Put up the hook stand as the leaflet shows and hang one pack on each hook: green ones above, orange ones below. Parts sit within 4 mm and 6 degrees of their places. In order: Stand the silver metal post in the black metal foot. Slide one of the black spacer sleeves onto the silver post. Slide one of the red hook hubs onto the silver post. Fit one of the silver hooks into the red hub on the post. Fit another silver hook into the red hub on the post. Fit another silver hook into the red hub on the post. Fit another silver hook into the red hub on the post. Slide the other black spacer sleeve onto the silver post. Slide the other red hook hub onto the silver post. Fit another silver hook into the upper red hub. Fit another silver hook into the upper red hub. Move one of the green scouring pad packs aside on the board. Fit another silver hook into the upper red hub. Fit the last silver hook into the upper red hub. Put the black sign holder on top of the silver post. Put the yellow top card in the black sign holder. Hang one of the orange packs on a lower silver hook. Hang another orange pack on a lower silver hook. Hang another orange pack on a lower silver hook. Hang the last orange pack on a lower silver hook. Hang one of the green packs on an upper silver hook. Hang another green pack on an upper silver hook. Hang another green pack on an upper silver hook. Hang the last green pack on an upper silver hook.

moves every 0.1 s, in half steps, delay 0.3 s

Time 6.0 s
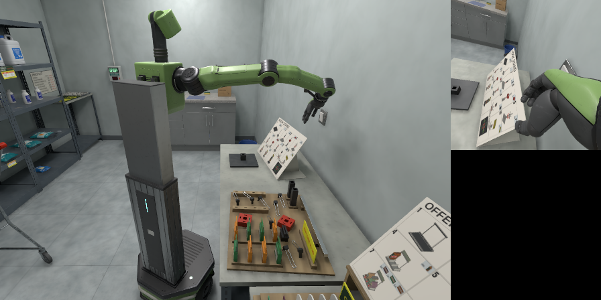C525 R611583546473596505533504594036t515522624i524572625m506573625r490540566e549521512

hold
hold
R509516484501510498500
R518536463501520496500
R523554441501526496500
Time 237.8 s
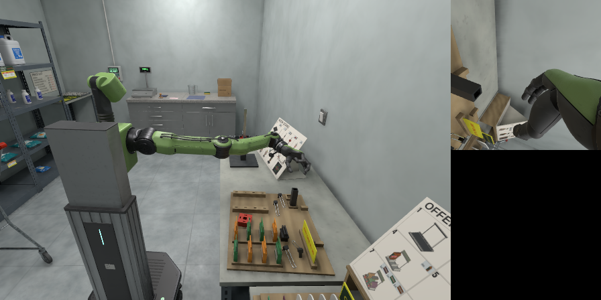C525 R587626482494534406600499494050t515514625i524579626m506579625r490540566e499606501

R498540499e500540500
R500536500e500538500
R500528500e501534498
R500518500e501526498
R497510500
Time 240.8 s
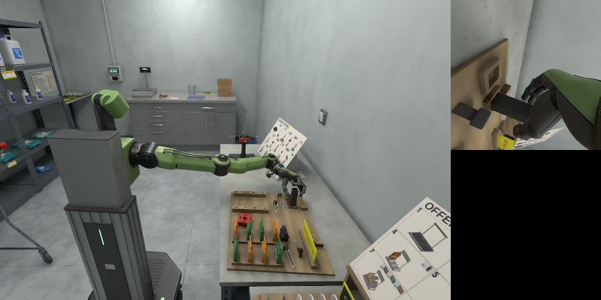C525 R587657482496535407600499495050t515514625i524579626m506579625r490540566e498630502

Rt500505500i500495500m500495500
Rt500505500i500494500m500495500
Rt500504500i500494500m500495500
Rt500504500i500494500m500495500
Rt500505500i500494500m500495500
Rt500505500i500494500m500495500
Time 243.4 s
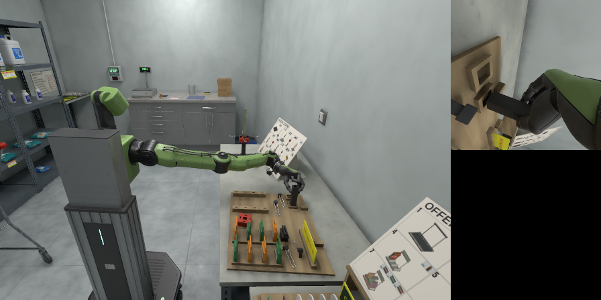C525 R588651482496535407600499495020t515528624i523563626m505563625r490542557e498626502

R498466499e500462500
R498480499e499474502
hold
hold
hold
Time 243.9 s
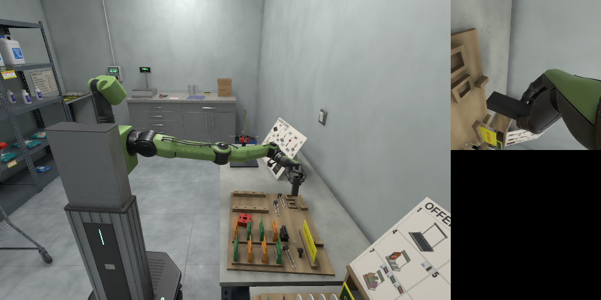C525 R587639482496535407600499495020t515528624i523563626m505563625r490543556e498613502

hold
R499492502
R502472504
R504446508
R504418508500498500500
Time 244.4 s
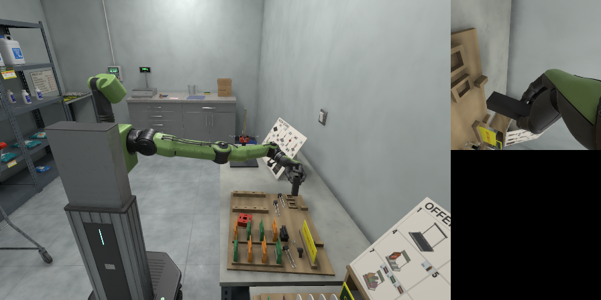C525 R587639482496535407600499495020t515528624i523563626m505563625r490543556e498613502

R502400507
R497394503
R494396500500498500500
R494416500500496503500
R494444510502494507500
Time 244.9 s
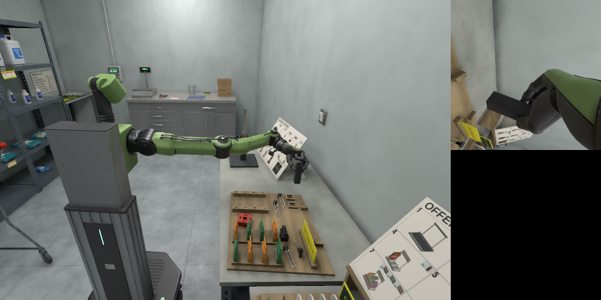C525 R588620484497535407600499496020t515528624i523563626m505563625r490543556e499605501

R495494537504486514500
R496538564506478521500
R494554581508474525500
R492548584509474523500
R488540586509472521500
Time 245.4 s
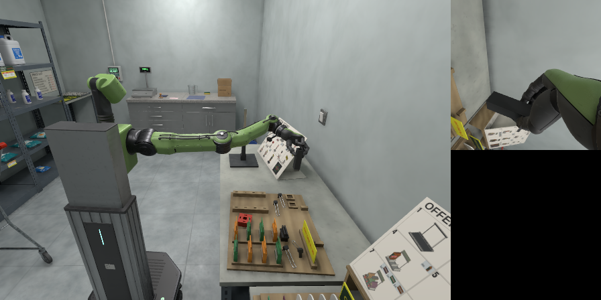C525 R587607489502538407600507505020t515528624i523563626m505563625r490543556e499597499

R487534591509472518500
R483524595507470516500
R480516601508468515500
R478506601510468513500
R475498599508468512500
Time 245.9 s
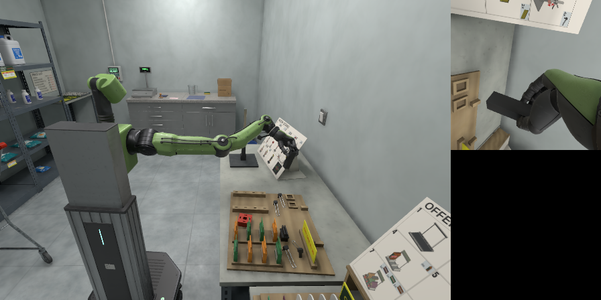C525 R586620513517547413592524531020t515528624i523563626m505563625r490543556e498606506

R474488596508468509500
R474482596508468506500
R471474593509468505500
R468468591507468504500
R465460591507468501500
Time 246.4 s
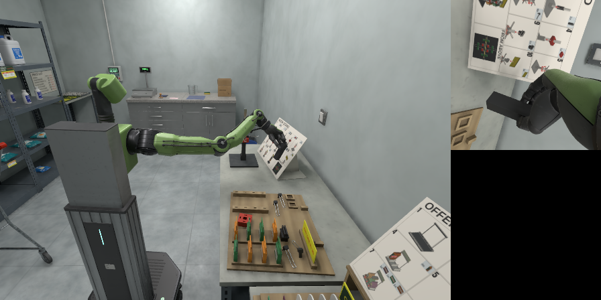C525 R580620541537556426575530559020t515528624i523563626m505563625r490543556e496611517

R462456588508470499500
R462450583510470498500
R461442577508470496500
R461436572508470494500
R458432569508472494500
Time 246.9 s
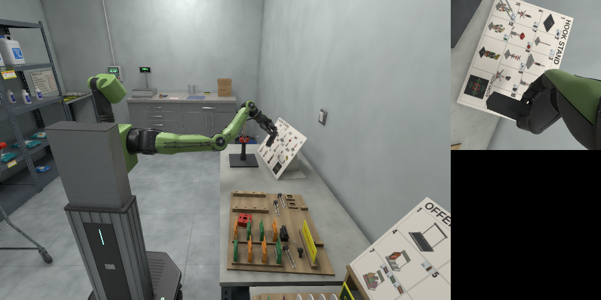C525 R571609568557562446551525582020t515528624i523563626m505563625r490543556e491610530

R454430564509474492500t501525491i498484494m500489496
R454426558509474489500
R453424552507474488500
R453420547507476488500
R454418542509476486500
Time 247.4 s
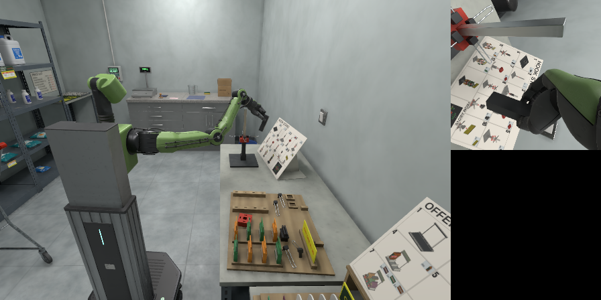C525 R561593586572561466531516594020t514528624i523563626m506564625r490543556e487607539

R454418537509478486500
R453416531510480485500t504526491i498485495
R453412525510480485500
R451410521509480484500
R452410517510480482500
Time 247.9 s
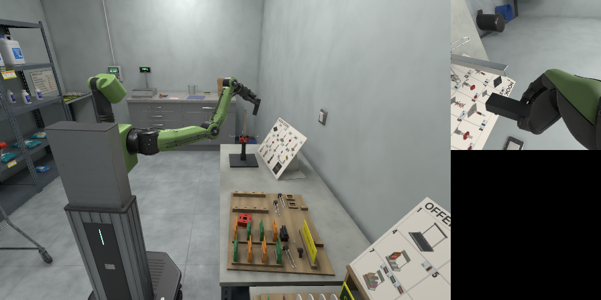C525 R549571598584553488511506599020t513528624i523563625m506564625r490543556e482600548

R450410513510482482500
R451422509509486484500
R466480506503496490500
R485540506498506496500
R499564504496510499500t505526491m500488495
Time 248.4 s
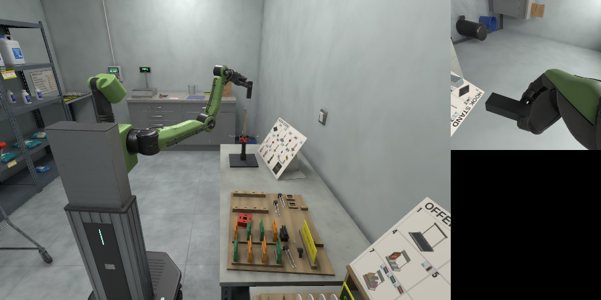C525 R536546604592539508493497600020t513528624i524563626m506564625r490543556e476591555

R502554501496508499500
R497528497497504500500
hold
hold
hold
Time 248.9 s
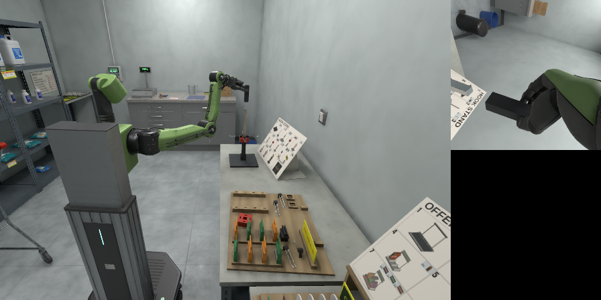C525 R533555605593536504497499600020t514528624i524563626m507564625r490543556e476600554

hold
R500500500
hold
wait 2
R500502500
R500510500e501512498
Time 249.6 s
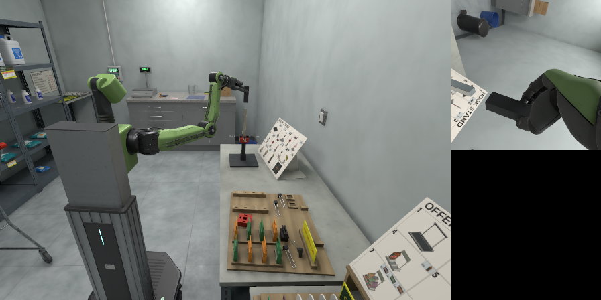C525 R533555604593536503497499600020t514528624i524563626m507564625r490543556e477601554

R498524499e500526500
R498534499e500536500
R500534500e501534498
R500520500
hold
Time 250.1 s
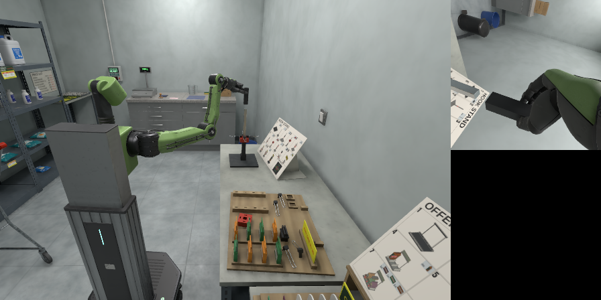C525 R533560604593536503497499600020t514528624i524563626m507564625r490543556e477606554

Rt505526491
R498500499
hold
hold
R502506501
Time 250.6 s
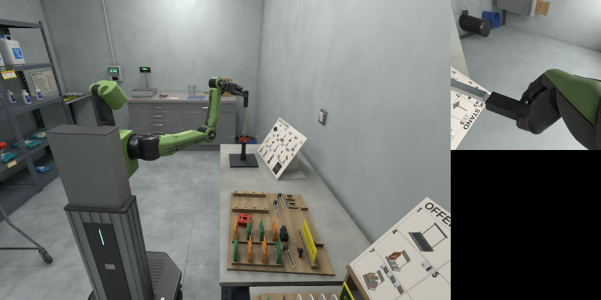C525 R533562604593536503497499600020t515528624i524563626m507563625r490543556e477608554

R503510503501502498500
R503510503
hold
R497500500
hold
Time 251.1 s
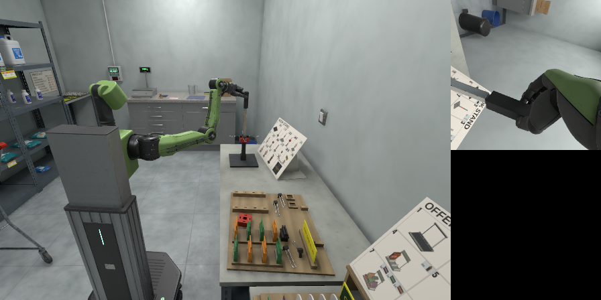C525 R534564605593536502498499600020t516528624i524563626m507563625r490543556e477610553

hold
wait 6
R497500500
R497504500
R497506500
R500508500499500502500
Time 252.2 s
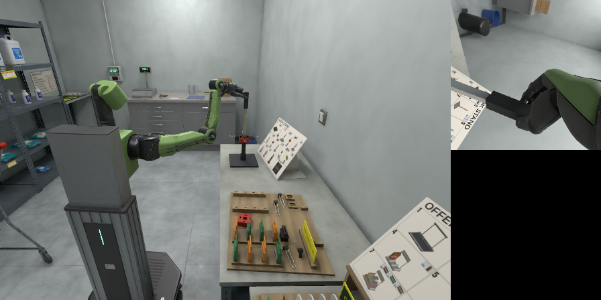C525 R533564605593536502498499600020t516528624i524563626m507563625r490543556e477610553

R500510500
R500512500499500502500
hold
R500502500500500500500
hold
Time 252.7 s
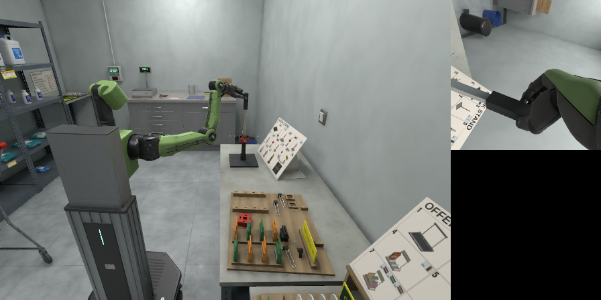C525 R533566605593536502499499600020t516528624i524563626m507563625r490543556e477611553

Rt502526491m499489495
hold
hold
R500502500
R500510500e500512500
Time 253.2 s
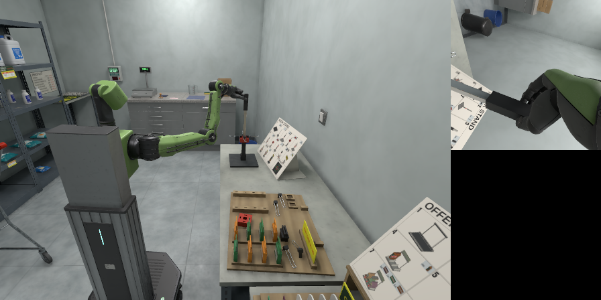C525 R533567605593537501499500600020t515528624i524563626m507563625r490543556e477612553

R498522499e499524502
R498532499e500534500
R500542500e501542498
R500552500e503550497
R500554500e503554497
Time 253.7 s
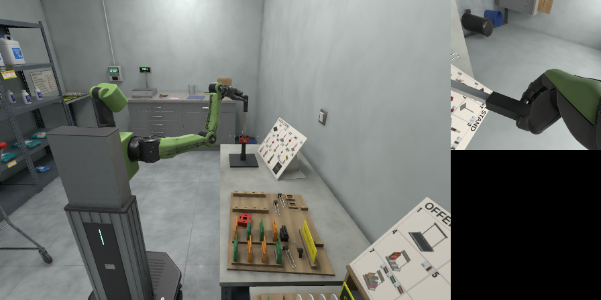C525 R533571605593537501499500600020t515528624i524563626m506563625r490543556e477614553

R500550500e501550498
R498546499e501548498
R498544499e501546498
R500544497e501544498
R501546498e501546498
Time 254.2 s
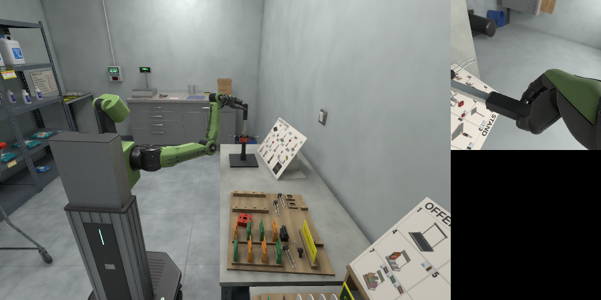C525 R533584605593537501499500600020t515528624i524563626m506563625r490543556e477627553

R500546500e501546498
R498546499e501546498
R498546499e501546498
R500544500e501546498
R500544500e500544500
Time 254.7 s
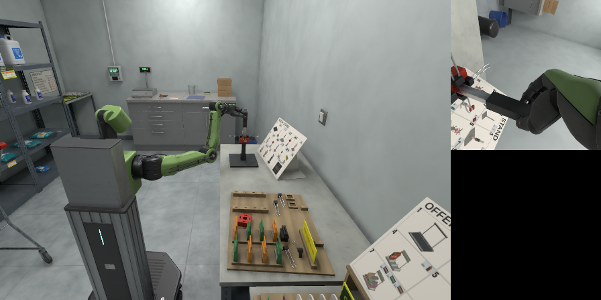C525 R533597605593537501499500600020t515528624i524563626m506563625r490543556e477640553

R498544499e500546500
R498544499e500544500
R501536498e499538502
R501526498e499528502
R498512499
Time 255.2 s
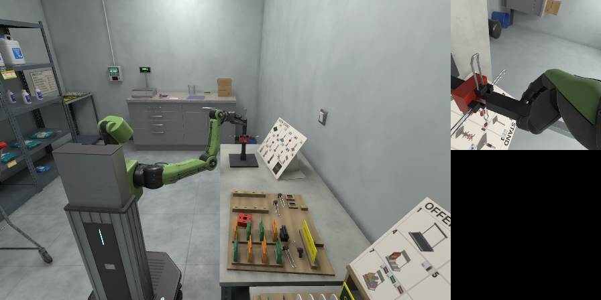C525 R533609605593537501499500600020t515528624i524563626m506563625r490543556e477652553

hold
hold
hold
hold
Rt502513497i499492498m499494498
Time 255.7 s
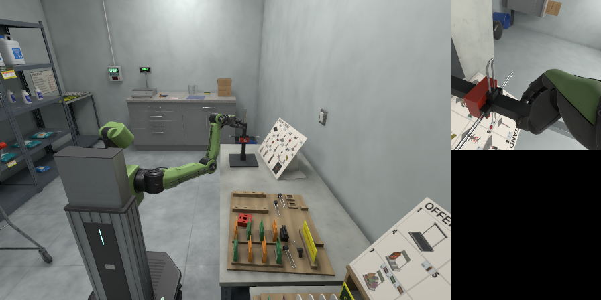C525 R533613605593537501499500600020t515528624i524563626m506563625r490543556e477658553

Rt501500500i500499500m500499500
Rt500499500i500502500m500501500
Rt500498500i500503500m500503500
R500500500t500497500i500504500m500504500
Rt500493500i500509500m500508500r500499502
Rm500508500r500499505
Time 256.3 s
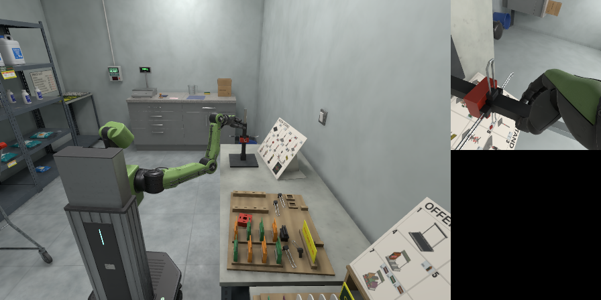C525 R533613605593537501499500600024t515525625i524565626m506564625r490543556e477658553

Rt500496500r500499506
Rm500503500r500499505
Rr500499505
Rr500499504
hold
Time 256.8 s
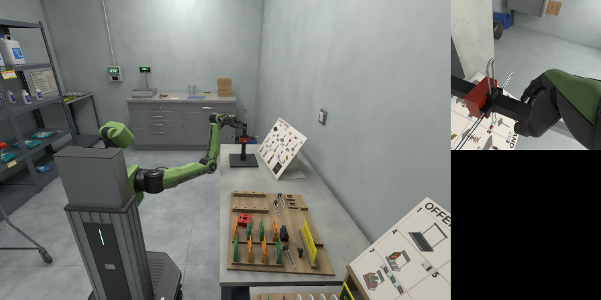C525 R533613605593537501499500600040t515519625i524574626m506574625r490542561e477658553

hold
Rr500500501
R494498500
R486494498500498500500
R474490499501496498500
R464486499503496500500
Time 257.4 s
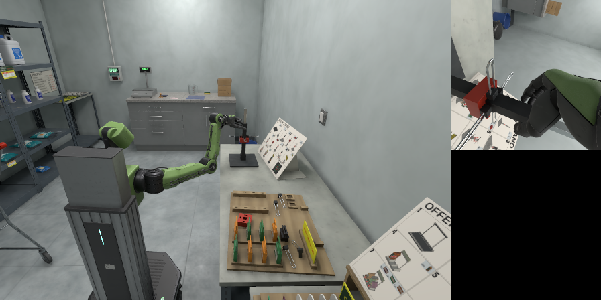C525 R533613605593537501499500600041t515519625i524574626m506574625r490540566e477658553

R459484497502494501500
R456482497502494501500
R460484498503494500500
R470490498503496500500
R483494499
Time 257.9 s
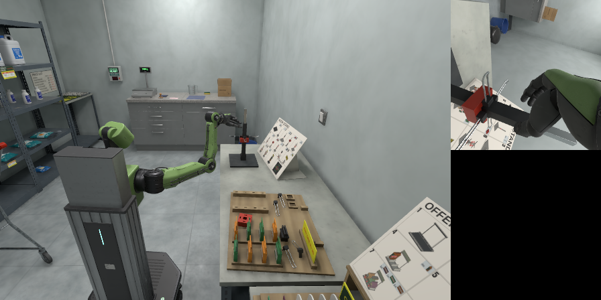C525 R525610605593537506495498600041t515519625i524574626m506574625r490540566e475658555

R493496499500498500500
hold
hold
hold
R500496500
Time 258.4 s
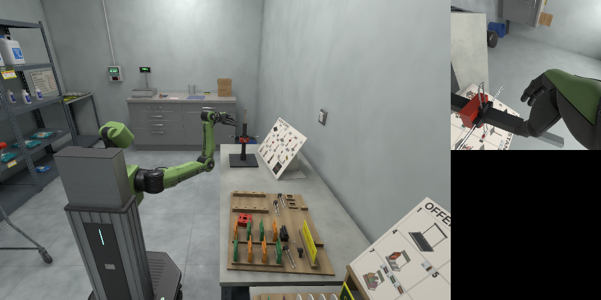C525 R519608605593536509492497600041t515519625i524574626m506574625r490540566e473657557

R500486500e500484500
R500470500e500470500
R498454499e499456502
R497446500e497446503
R499448502e497448503
R499454502e499454502
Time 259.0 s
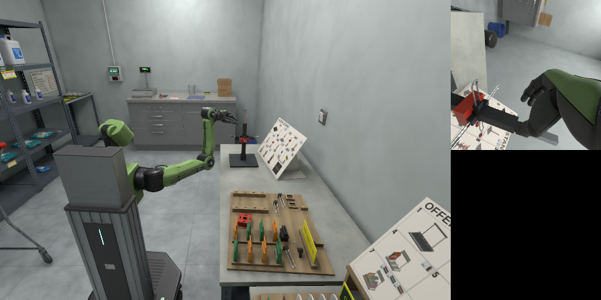C525 R519603605593536509492497600041t515519625i524574626m506574625r490540566e473654557

R500454500e499454502
R500454500e500454500
R499454502e500454500
R499456502e500456500
R499466502e501464498
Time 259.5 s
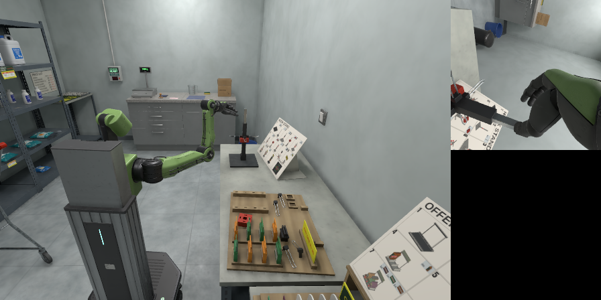C525 R519590604593536509491497600041t515519625i524574626m506574625r490540566e473641558

R500480500e503478497
R500492500
hold
hold
hold
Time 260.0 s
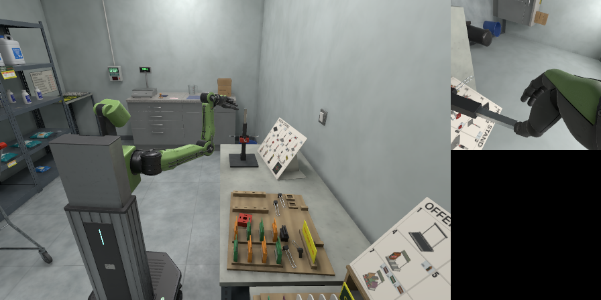C525 R519581605593536509492497600041t515519625i524574626m506574625r490540566e473631557

R498470499502496501500t500498500i500503500m500503500
R501444498503494500500t500490500i500511500m500511500
R507430488504494501500t500483500i500518500m500518500
R518434476506498502500
R542460457505508504500i500508499
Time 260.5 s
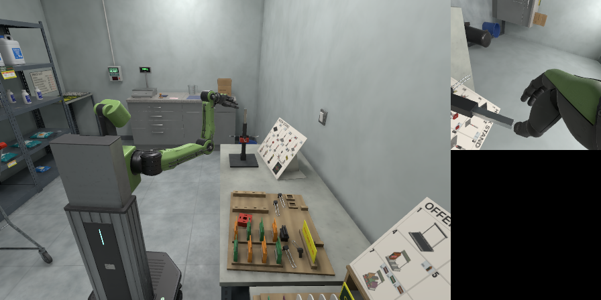C525 R520577605592537511490496599043t515518625i524576626m506576625r490540566e473629558

R564490439505516507500
R572504427505522509500
R568506422505522509500
R562506419505522509500
R558508418504522511500
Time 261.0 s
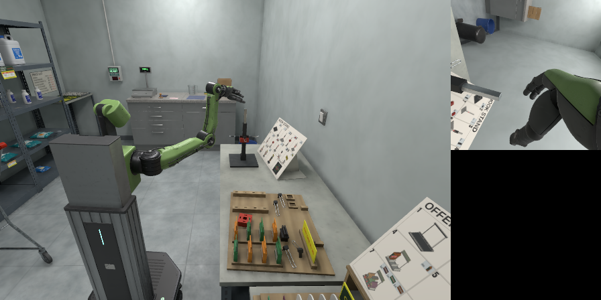C525 R530567594591540508496491600076t515502625i524592625m506592625r490540566e475617555

R556510414504522511500
R555510410505524509500
R550510409505524509500
R549510408505522509500
R547512406505522509500
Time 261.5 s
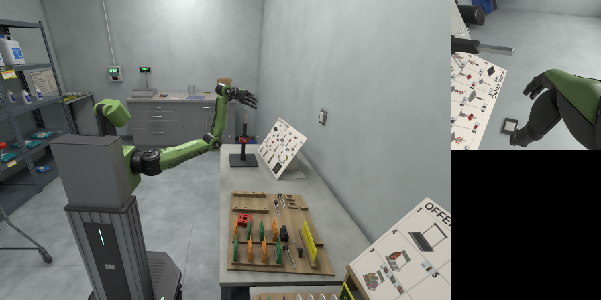C525 R546570570587549491517487598076t515501625i524592625m506593625r490540566e485616543

R546514405505524509500
R541512404507522511500
R537512403508522509500
R531514401508524509500
R528516401507524511500
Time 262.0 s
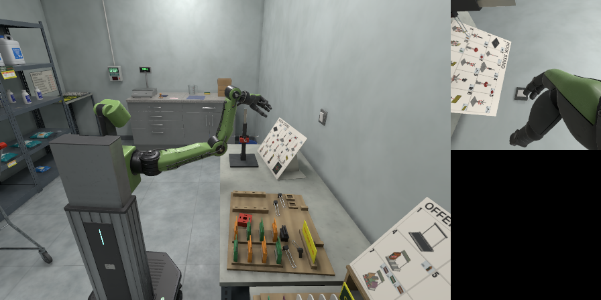C525 R560574542578558476540484590076t515501625i524592625m506593625r490540566e493615526

R525518401507522511500
R522518399508522509500
R518520398509522508500
R515520398508522506500
R511522397508522509500
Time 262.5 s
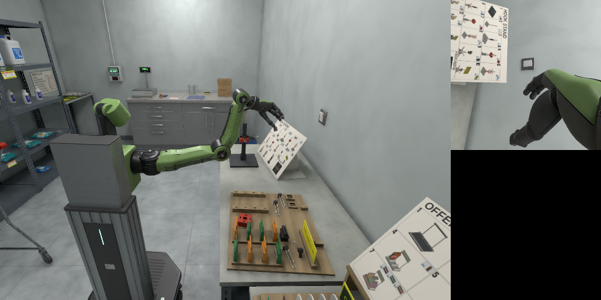C525 R567578517567567466558483580076t515501625i524592625m506593625r490540566e497615514

R505522397508522509500
R501524396508522509500
R498524399508522509500
R495526400511522509500
R490526400511524509500
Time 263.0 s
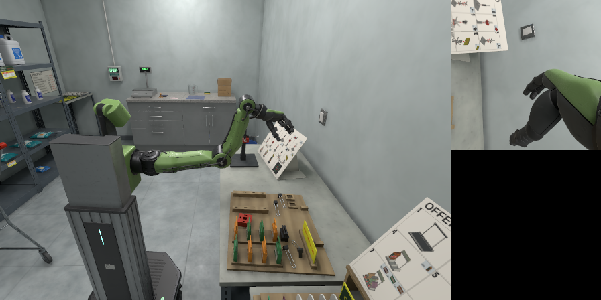C525 R569585486552575459576482563076t515501625i524592625m506593625r490540566e499617495

R487526400509524508500
R486526402509522508500
R484530401509522508500
R480532400511522509500
R474530403509522508500
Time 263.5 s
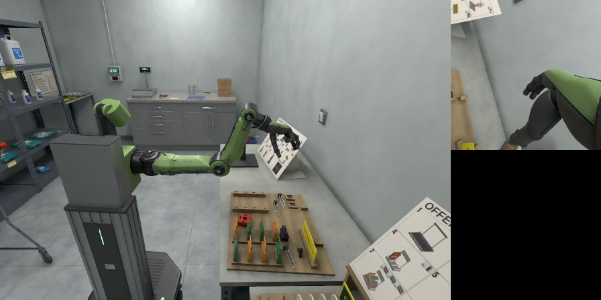C525 R566592461538582457587483546076t515501625i524592625m506593625r490540566e498618483

R470530405510524506500
R466530406510524506500
R465532408509522508500
R462532408509522508500
R457534409510524506500
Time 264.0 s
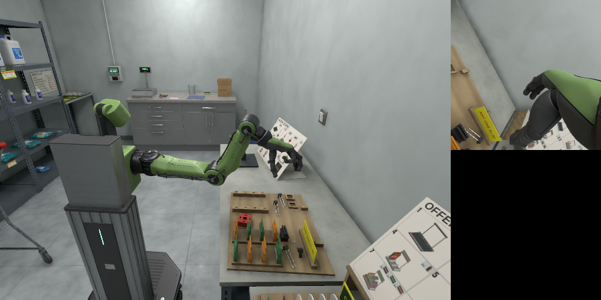C525 R559601434523588459596486524076t515501625i524592625m506593625r490540566e494621468

R455534410510524506500
R454536415510524506500
R449534418510524506500
R445532422510522506500
R452524439508518506500
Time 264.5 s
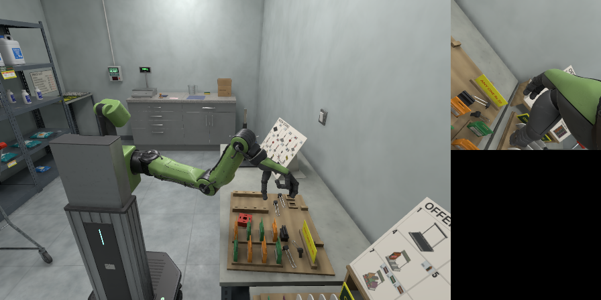C525 R547611410509593465600491502076t515501625i524592625m506593625r490540566e488624454

R467516459505512504500
R484506482502506501500
hold
R500498500
hold
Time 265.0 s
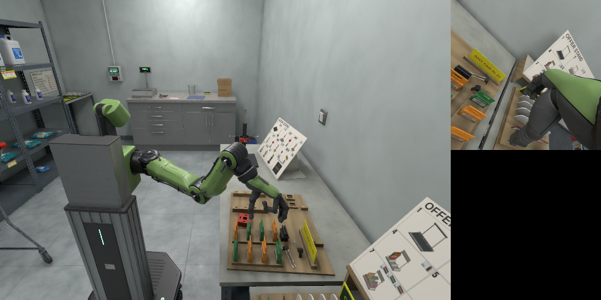C525 R535618394500596471599496485076t515501625i524592625m506593625r490540566e481627444

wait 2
B502500499
B509500496
R499500502 B519500492
B529500488
B538499485
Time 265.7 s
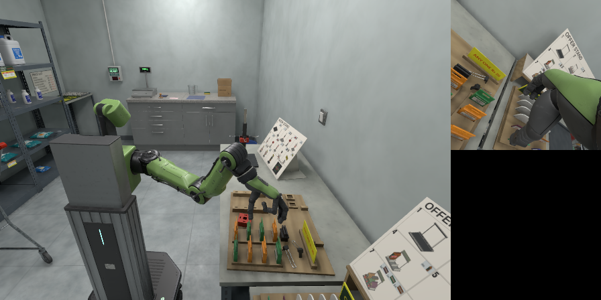C525 R535618394500596471599496485076t515501625i524592625m506593625r490540566e481627444

B546499481
B554499479
R500498503500502500500 B560499477
R500498503 B564499474
B567498472
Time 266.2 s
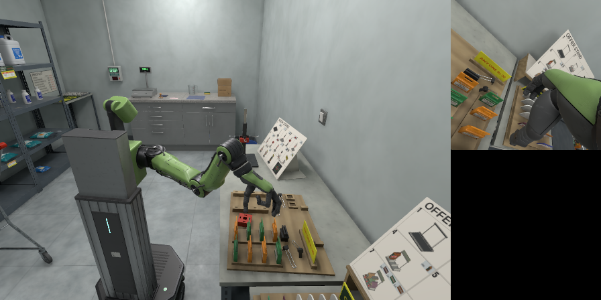C525 R531618404498596472598496480076t515501625i524592625m506593625r490540566e480627455

R498500499 B568498471
B569498472
B566498474
B564498475
B559499477
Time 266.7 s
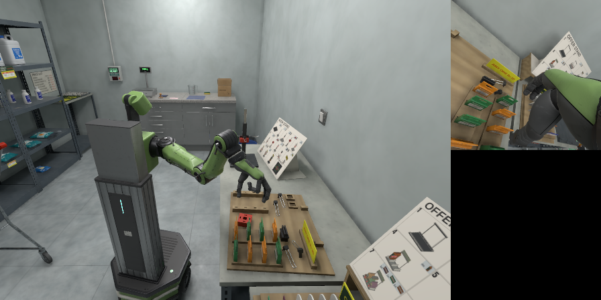C525 R526618424495596472595496469076t515501625i524592625m506593625r490540566e481627479

B553499480
R500500500 B545499481
B537499484
R500502497 B529499489
B519500494
